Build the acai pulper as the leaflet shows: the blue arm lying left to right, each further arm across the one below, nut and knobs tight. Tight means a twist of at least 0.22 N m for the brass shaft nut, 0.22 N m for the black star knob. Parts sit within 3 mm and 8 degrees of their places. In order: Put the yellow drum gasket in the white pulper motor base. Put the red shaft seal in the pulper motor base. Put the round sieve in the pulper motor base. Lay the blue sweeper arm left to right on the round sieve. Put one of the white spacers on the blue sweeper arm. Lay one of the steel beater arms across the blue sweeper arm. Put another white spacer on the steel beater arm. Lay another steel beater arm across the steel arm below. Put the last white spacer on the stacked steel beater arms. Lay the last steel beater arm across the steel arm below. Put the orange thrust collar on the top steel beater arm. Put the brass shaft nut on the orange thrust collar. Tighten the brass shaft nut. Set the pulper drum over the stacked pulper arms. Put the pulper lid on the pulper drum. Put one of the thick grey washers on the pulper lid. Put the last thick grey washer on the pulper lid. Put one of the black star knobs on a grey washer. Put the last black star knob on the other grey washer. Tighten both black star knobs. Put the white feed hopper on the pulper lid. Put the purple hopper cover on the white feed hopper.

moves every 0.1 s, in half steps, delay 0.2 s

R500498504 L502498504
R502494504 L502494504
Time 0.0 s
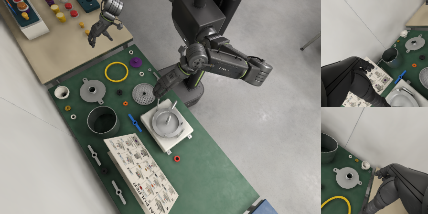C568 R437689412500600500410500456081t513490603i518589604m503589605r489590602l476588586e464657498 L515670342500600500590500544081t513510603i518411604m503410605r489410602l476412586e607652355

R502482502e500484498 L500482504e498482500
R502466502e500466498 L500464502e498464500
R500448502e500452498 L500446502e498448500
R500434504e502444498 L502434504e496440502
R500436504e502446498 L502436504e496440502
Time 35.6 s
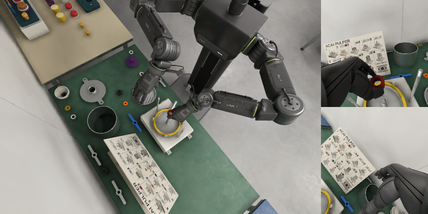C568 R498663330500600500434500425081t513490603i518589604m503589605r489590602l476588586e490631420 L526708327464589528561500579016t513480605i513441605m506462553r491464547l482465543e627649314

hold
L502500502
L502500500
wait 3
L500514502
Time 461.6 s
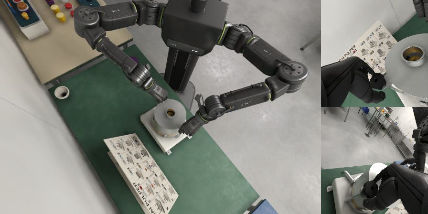C568 R511704346498600500597502477028t513511605i513566605m505537560r492534553l482533548e434642398 L542704307501600501574499567027t512488604i512433606m505463557r491465549l482466546e629637342

R504498504500404498500m500500501 L500498500498404500500l500500502
R502498504500442498500 L500498502496442498500m500500502r500500502
L500498502498476498500l501500501
Lr500500502l501500501
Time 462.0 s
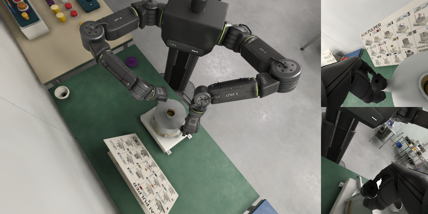C568 R511704346500600500592500540027t513512605i513566605m505537562r492534555l482533550e440651388 L541703306499600501520499598027t513488604i513433606m505464561r491466552l481467548e619632340

R500498502500500502500 L500498504
Lr500500502l500500501
Rt500503500i500497500 L500498502500502500500t500497500i500504500r500500502l500501501
R500500502500506500500t500505500i500495500 L500498502500506500500t500495500i500505500
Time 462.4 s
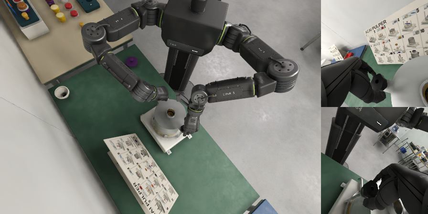C568 R511703346500600500589500545027t513512605i513566605m505537562r492534555l482533550e442651386 L541703306500600500515500599027t513488604i513433606m505464562r491466554l482467549e616632339

R500500502500514500500 L500498502500514500500i500506500
R500500504500526500500t500505500i500495500 L500498502500526500500t500495500i500506500
R500498502500540500500t500501500i500499500 L500500502500540500500t500499500i500503500
R500498502500568500500t501508499i501492499m500500499r500500499l500500499e471478539 L502500502500568500500t500492499i501509498m500500499r500500499l501500499e545512510
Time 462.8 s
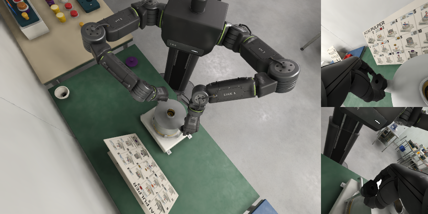C568 R511704346500600500591500541022t513515605i513563605m505537562r492534555l482533550e441651386 L541703306500600500520500598022t513485605i513437606m505464562r491466555l482467550e617632339

R500500502498592500500t502515497i502486497m500500497r500500497l500500498 L502500504500592500500t500485497i502515496m500500497r500500497l501500498
R500500504498610502500t503518496i502482496 L502498504500610500500t500482496i502518495
R500498504498614500500m500500497l500500498e488426549 L502498504500614502500m500500497l501500498
R502498504498612498500t503519495i501482495m500500497r500500498l501500498 L502498502500612502500t499483496i503521495m500500497r500500498l501500498
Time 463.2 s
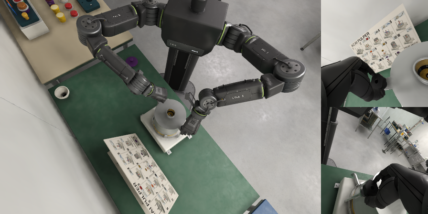C568 R511704345499600500600501500020t512517604i514561605m505537561r492534553l482533548e437648392 L541703306501600501557499582019t514483604i512438605m505463560r492466554l482467549e623634341

R502498504498606498500r500500498e522406524 L502498500498606504500t500484496r500500498
R505498506500604500500m500500497r500500498l501500498e515452509 L502498500500606504500m500500497r500500498l500500498
R505498506500606500500e507494491 L502498502500608504500
R504498502498612500500t506519496m500500497r500500498l500500498 L502498504502614504500t499484496m500500498r500500498l500500498
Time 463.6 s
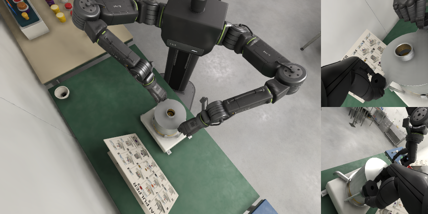C568 R511704346499600501575502433019t510517604i512560605m505537557r492534551l483533546e437632400 L541703306502600500597499523018t513481604i512438606m505463556r492466551l483467546e630643340

R504496502494616499500 L502498504502616504500
R506496499494590499500 L503496506502590504500m500499498r500499498l500499498
R506496499496554500500m500501498r500501498l500501499 L504496504500552502500
L504498504
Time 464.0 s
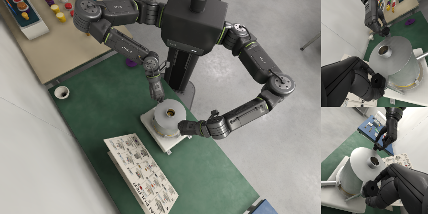C568 R510704346500600501521501402019t510517604i512560605m505537554r492534549l482533544e440633395 L541703306500600500592500460018t513481604i512438606m505463554r492466549l482467544e623653336

R506496501498506502500 L504498504500506500500
Rt508520495i503485496r499501499l500501499 Lr500499499l500499499
hold
hold
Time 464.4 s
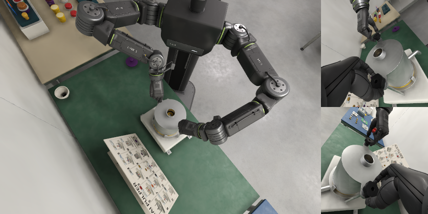C568 R511704346500600500511500401020t510516605i512559605m505538553r492535547l482534543e441633393 L541703306500600500588500452019t512482604i512438606m505462553r492465548l482466543e621654335

R504498502500500500500
hold
hold
hold
R506498501500496502500t506515497i501488497r500501500 L504498504500496500500t501488497i503516496
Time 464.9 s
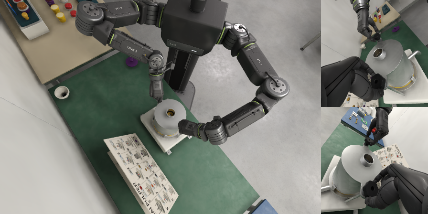C568 R510704346501600500511500401020t511516604i513560605m505538552r491535547l482535543e441633394 L541703306500600500588500452019t512482604i512438606m505462553r492465547l482466543e621654335

R508498499500490502500t502505499i500496499r500501500 L504498502500490500500t500496499i501505499
R508496499500478502500t500499500i500501500r500499500 L504498502500478500500t500501500i500499500
R508498499500462502500t500499500r500499500 L506498501500464500500t500501500i499499500
R504498502500434500500t501499500i501502500e477504530 L504498502500436500500t501502500i500498500
R500500502500408500500t501499500i500503500 L502498502500410500500t501503500i500499500
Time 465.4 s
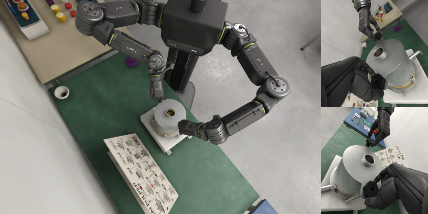C568 R511704346500600500516500401022t510514604i513560605m505538552r491536547l482535543e440633394 L541703306500600500590500457021t511483604i512437606m505462553r492465547l482466543e622654335

R498498502500394498500t501497500i500504500 L500498502500394500500t500505500i500497500m500500501r500500501l500500501e543444528
R498498498498392498500e477530516 L500498502500390502500t500504500i500499499m500501505r500501504l501502502
R500496498498390498500m500499503r500500501l500499502 L500498504498388502500m500502506r500501503l500501504
R500498498500386498500t501500500i500502500m500500505r500499503l500499503 L498496504498386502500t501501500i501501500m500501506r500501506
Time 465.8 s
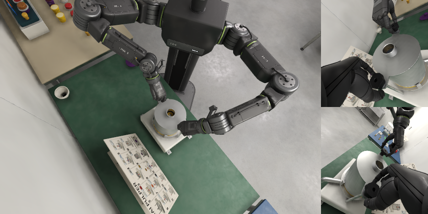C568 R511704346499600502559502419026t511512604i513563605m505538552r491535547l482535543e437633399 L542703306501600500600499502025t512486604i512433606m505462553r492465548l482465543e629649339

R500498502502382496500t501501500m500500505r500499506l501498504 L498496504498384502500m500500505l500500502
R502498502502380496500t501502500m500500505l501499504 L498496502498382502500l500500503
R502498504502380496500i499501500m500500505r500500504l500500503e533556439 L498496500498382500500r500500502e436472486
R502498504502382498500m500499504r500500503l500500502e550530431 L500496500498384500500
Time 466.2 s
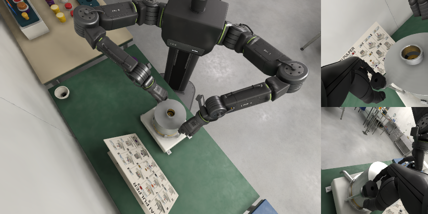C568 R511704346498600500598502481029t512511604i513566605m505537557r491534551l482533546e435647395 L542703307501600501572499570027t512488604i513433606m505464561r492466554l482467547e627635341

R502498504502412498500 L500496500498412500500l500500501
R502498502500450498500l500500501 Ll501500501
Rr500500501l500500501 L500498504498480498500
hold
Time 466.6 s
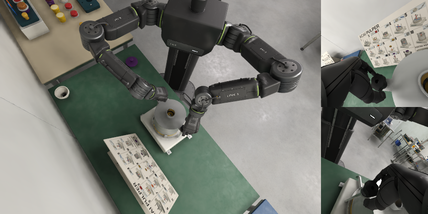C568 R511704346500600500591500541027t512512604i512567605m505536562r492534555l482533549e441651386 L541703306499600501519499598027t513488604i513433606m505464562r492466555l482467549e617632339

hold
hold
R500500502500506500500t500505500i500496500 L500500500500506500500t500496500i500505500
R500500502500512500500i500495500 L500500502500514500500t500495500
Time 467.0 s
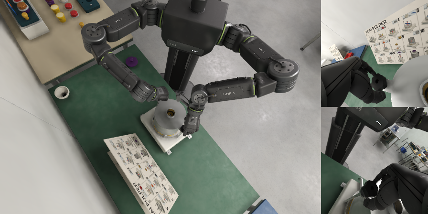C568 R511703346500600500589500545027t512512604i512567605m505536562r492534556l482533550e441652386 L541703306500600500514500599027t513488604i513433606m505464562r492466555l482467550e616632339

R500500502500524500500 L500498502500526500500i500505500
R500498502500538502500t500504500i500496500 L500498504500538500500t500501500i500506500e527504506
R500498504500566502500t501499500i500498500e473478537 L502498502500564500500t500498500i500504499
R500498504500592500500t502505499i501496499r500500499 L500498504500590500500t501493499i501508498m500500499r500500499l500500499
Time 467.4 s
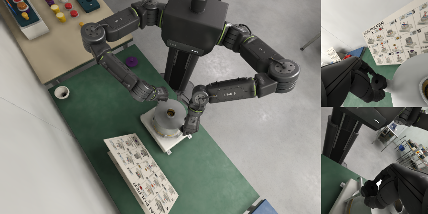C568 R511704346500600500592500539022t512516605i512563605m505536562r492534556l482533550e440652387 L541703306500600500521500598022t513485604i513437606m505464562r492466555l482467550e617632339

R500498504498608500500t503510498i501492498m500500498r500500497l501500498 L502498504500608500500t500491499i501510498m500500497r500500497l500500498
R500498504498614500500t502514498i501488498m500500497e481434552 L502498504500616502500t500490499i501512498
R500498504498614500500t502514497i501488498 L500498502500614502500t500490498i502515497m500500497l500500498
R503496506498610498500t503517496i502486497m500500497r500500498l501500498 L500498502500610504500t500489498i503518496m500500497r500500498l500500498
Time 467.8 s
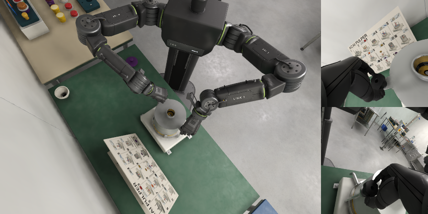C568 R511704345498600500599502485019t511517604i513561605m505536561r492534554l482533549e435644397 L541704306502600501569498572019t513482604i512437605m505464560r492466554l482467548e627635342

R505498506498610498500t504517496i502485497m500500497r500500498e517440511 L502498502500610504500t500487497i503520495r500500498
R505498506498612498500r500500498l500500498 L502498504500614504500t501486497i503521495m500500497r500500498l500500498
R506496503498616498500t506517496m500500497r500500498l500500498 L502496504500618504500r500500498
R506496501496616498500 L503496506502616504500i503520495m500500498r500500498l500499498e443552469
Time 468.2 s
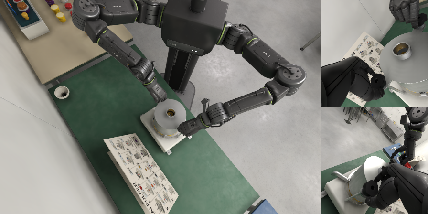C568 R511704346498600501575502433018t510517604i513560605m505536558r492534552l483533547e436633400 L541703306502600500597498523018t513482604i512437605m505464557r492466552l482467546e630643340

R508494501494588501500t507517496i502485496m500500498r500500498l500500498 L503496506502588504500
R508494501494550501500 L505496506502550504500m500499498r499499498l500499498
Rm500501498r500501498l500501499
R508496501
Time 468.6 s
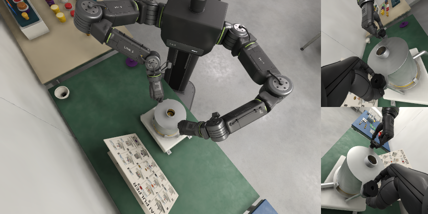C568 R510704346500600501520501402019t509517604i513560605m505536555r492533550l482533545e440632395 L541703306500600500592500460018t513482604i512438605m505464555r492466549l482466544e623652336

hold
Lr500499499l500499500
R504498502t509518496i502487497m500501500r500501499l500501499 L504498504
hold
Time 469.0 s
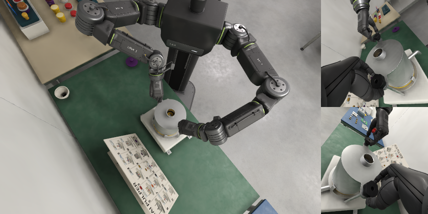C568 R510704346500600500511500401019t509516604i513559605m505537553r492534548l482534544e441632394 L541703306499600500588501452019t512482604i512438605m505463553r491465548l482465543e621653335

hold
hold
hold
R510496501500496500500t504510499i501493499 L506498503500496500500t501493498i502510498
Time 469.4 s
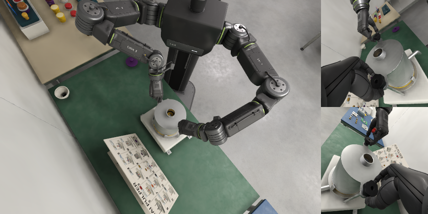C568 R510704346500600500511500401020t511516604i513559605m505538553r492535547l482535543e441632394 L541703306499600500588501452019t512482604i512438605m505463553r491464547l482465543e621653335

R510496501500490500500t499500500i500500501 L506498503500490500500t499500500i500501500
R510496501500478500500t500499500i500501500 L506498503500478500500t500501500i500499500
R508498501500464502500t501499500i500501500 L506498503500462500500t501501500i500498500
R506500501500436502500t501499500i500502499 L504498502500434498500t501502500i500499500
R502500502502410500500t501498500i500503500e479496534 L502498502500408498500t500503500i500499500e542458524
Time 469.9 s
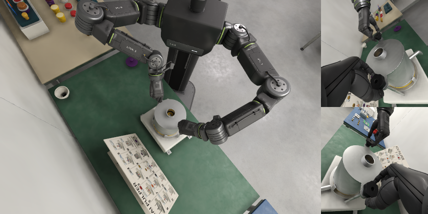C568 R511704346500600500517500401023t509514604i513561606m505538553r492535547l482535543e441632394 L541703306500600501590501457021t511483604i511436606m505463553r491464547l482465543e622653335

R498500500502394498500t501497500i500504500 L500498500498394500500t500505500i500498500m500501503r500500501l500502502
R498496498500390498500e477526516 L500498502498390502500i501499499m500500505r500501505l500501503
R500494496498390496500t501499500i500502500m500499504r500500501l500499501 L500496504500390502500t501502500m500500505l501502504
R502496498498390496500t501501500m500500505r500499505l500498505 L498496504500390502500i501501500m500500505r500501503e489440513
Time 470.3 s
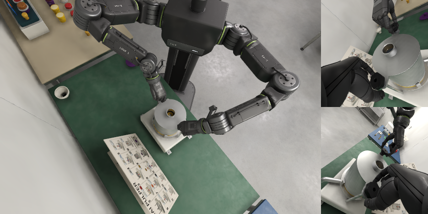C568 R511704346499600502565502424027t511511604i513564605m505538553r492535547l482535543e436633400 L542704306502600500600498510026t512487604i511432606m505463555r491465548l481466544e630644340

R500498502500386496500i500501500m500500505r500499504l500499503 L498496504498388502500m500500504r500500502l500500501
R500500504502382496500t501501500m500500505l501498503 L498496502498384502500m500500503r500500502l500500501
R502498504502380498500i500501500m500499504r500500502l501499502 L498496500496382502500m500500502l500500501
R502498502502382498500m500499504l501499502e548534431 L498496500496382500500r500500502e424478481
